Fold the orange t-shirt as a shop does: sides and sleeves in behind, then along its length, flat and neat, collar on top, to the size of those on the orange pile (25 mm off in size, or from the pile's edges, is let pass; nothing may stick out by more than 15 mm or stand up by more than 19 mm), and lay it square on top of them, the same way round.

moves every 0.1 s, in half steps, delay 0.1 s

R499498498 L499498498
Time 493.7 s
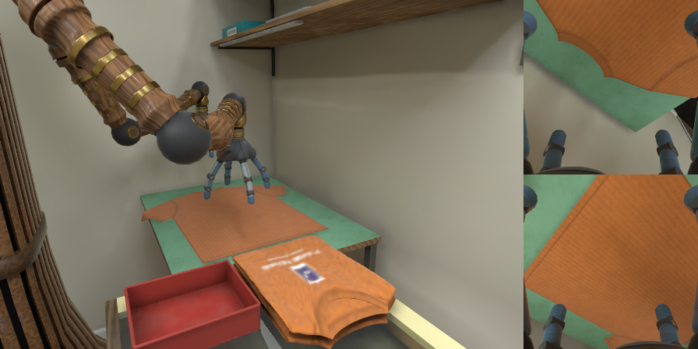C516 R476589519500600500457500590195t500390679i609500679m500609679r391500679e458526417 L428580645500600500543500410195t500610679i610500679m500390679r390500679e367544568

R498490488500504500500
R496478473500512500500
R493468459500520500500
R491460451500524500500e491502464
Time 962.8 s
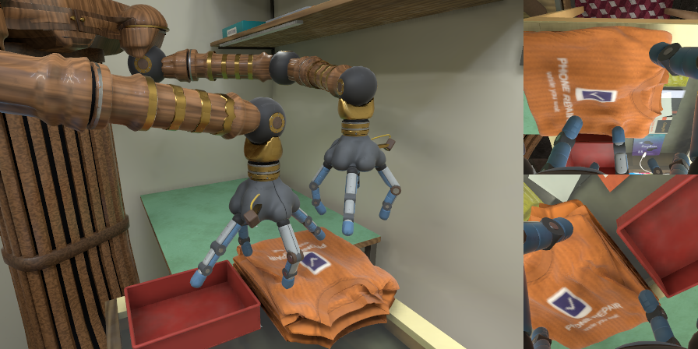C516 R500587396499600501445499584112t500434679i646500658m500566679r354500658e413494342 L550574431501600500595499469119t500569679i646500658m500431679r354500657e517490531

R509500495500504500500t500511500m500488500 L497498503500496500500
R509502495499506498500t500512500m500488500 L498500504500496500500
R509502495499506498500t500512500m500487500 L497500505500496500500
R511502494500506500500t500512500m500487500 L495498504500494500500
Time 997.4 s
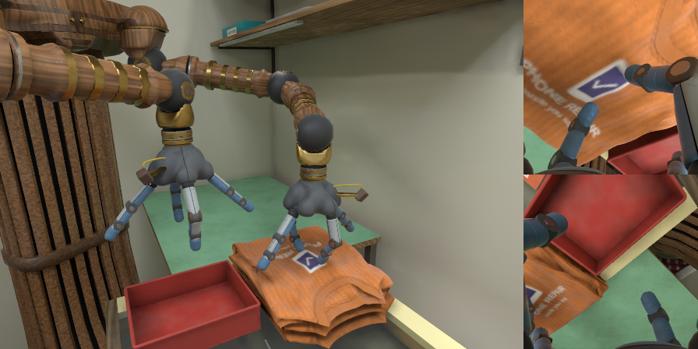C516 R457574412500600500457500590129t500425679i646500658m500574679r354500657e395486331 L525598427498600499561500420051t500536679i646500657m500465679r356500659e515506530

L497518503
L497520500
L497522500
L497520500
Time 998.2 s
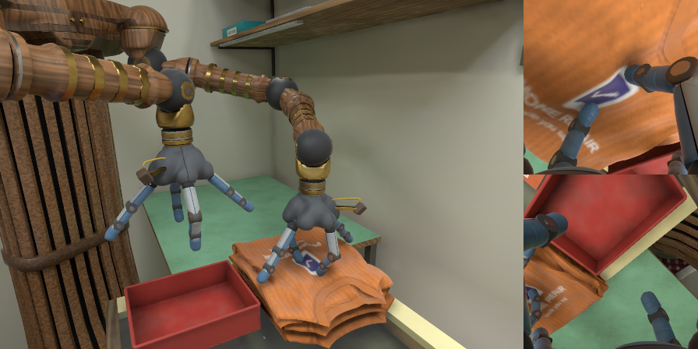C516 R457574412500600500457500590129t500425679i646500658m500574679r354500657e395486331 L525606427498600499561500421051t500535679i646500657m500465679r356500659e514511529

hold
Lt500501500
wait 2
L496502501t500501500
L494502499e500498490
L493500498m500499501
L493500498
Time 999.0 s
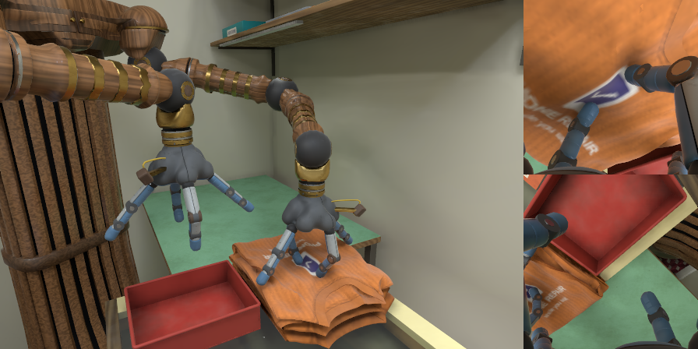C516 R457574412500600500457500590129t500425679i646500658m500574679r354500657e395486331 L524607427498600499561500421051t500536679i646500657m500465679r356500659e514510528

L492500499
L490500498
L490500498m499499500
L489500496
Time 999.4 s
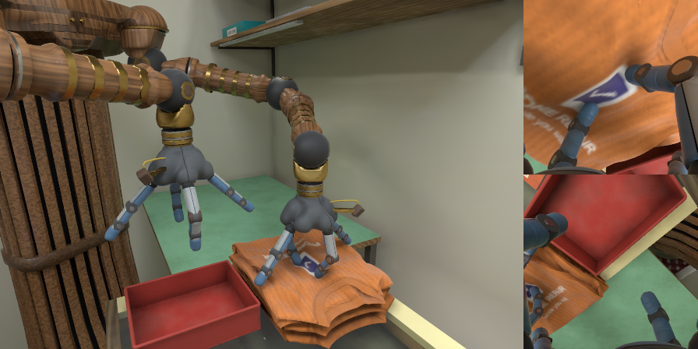C516 R457574412500600500457500590129t500425679i646500658m500574679r354500657e395486331 L523607426498600499561500421052t500536679i646500657m501464679r356500659e514510528

L489500496
L490498498m498499500
L492498499
L493500498
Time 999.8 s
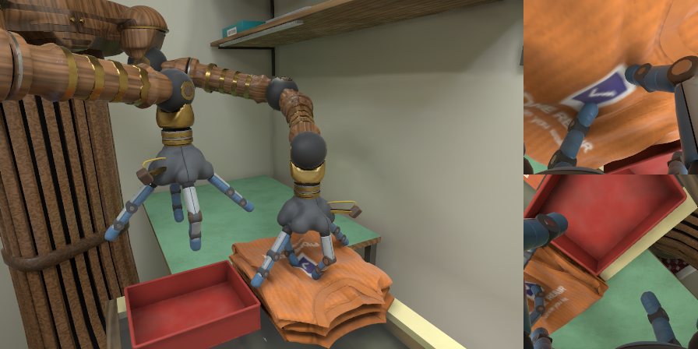C516 R457574412500600500457500590129t500425679i646500658m500574679r354500657e395486331 L521607425498600499561500421052t500536679i646500657m500464679r356500659e514511527

L493500498
hold
Lt500500501
hold
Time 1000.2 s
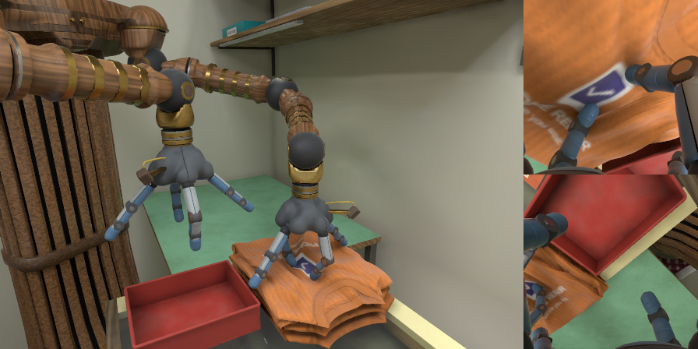C516 R457574412500600500457500590129t500425679i646500658m500574679r354500657e395486331 L521607425498600499561500420052t500536679i646500657m499464679r356500659e514511527

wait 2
L498488501t500502500m500498501
L498478501t500509499m500491500
L500472503t500515499m500485500
L500470503t500517500m501483500
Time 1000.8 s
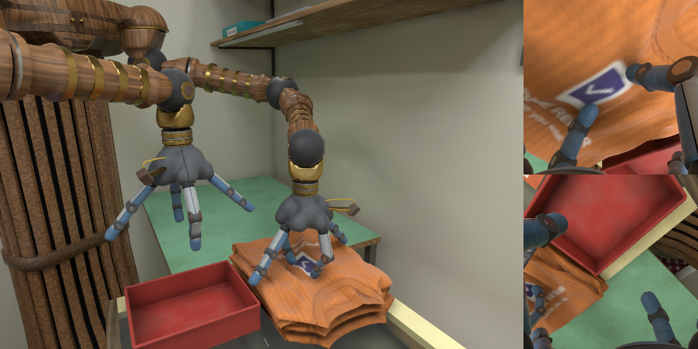C516 R457574412500600500457500590129t500425679i646500658m500574679r354500657e395486331 L521604425498600499561500420063t500542679i646500657m499459679r356500659e514509527

L503470500500496500500t500515500m501484500
L506470501500492500500
L510472500500492500500e502484493
L517472499500492500500
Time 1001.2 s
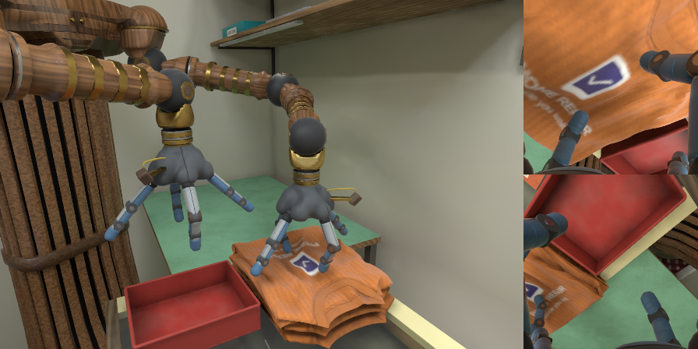C516 R457574412500600500457500590129t500425679i646500658m500574679r354500657e395486331 L522598425498600499564500423098t500559679i646500657m500442679r356500659e515506528

L523474497502492499500
L526476494502492499500
L531476493502492499500
L533478493500492497500
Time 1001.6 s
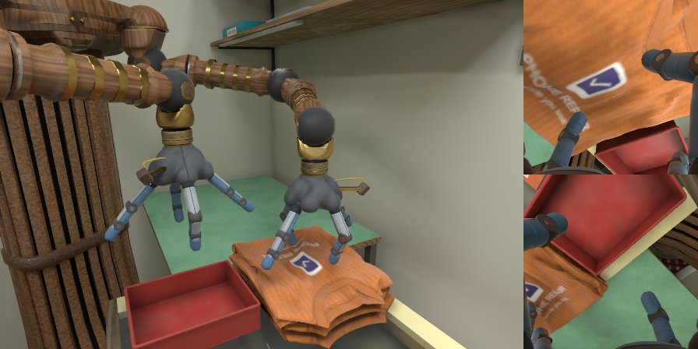C516 R457574412500600500457500590129t500425679i646500658m500574679r354500657e395486331 L527593423499600500568500427099t500560679i646500657m500441679r356500659e515503526

L535482492499492498500
L535486492500492500500
L533490493502494499500e498490476
L529492494500496497500
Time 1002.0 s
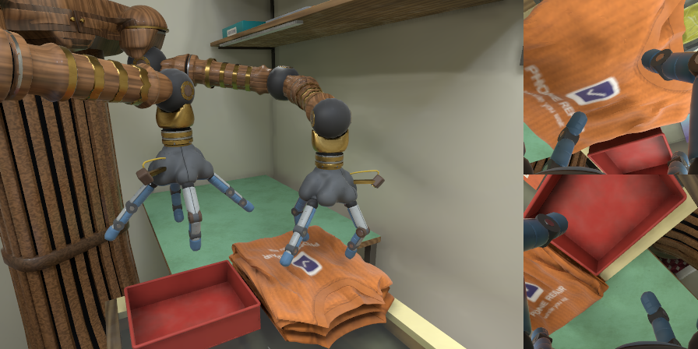C516 R457574412500600500457500590129t500425679i646500658m500574679r354500657e395486331 L535589421499600500572501431099t500560679i646500657m500441679r356500659e515501522

L516494497
hold
hold
hold
